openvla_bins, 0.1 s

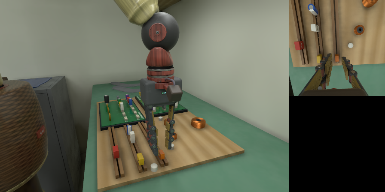R 45 128 425, 4 95 31, 96 -12 26, 30. Camera 325, -4 -95 -31

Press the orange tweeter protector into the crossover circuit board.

128 133 129 128 128 128 57
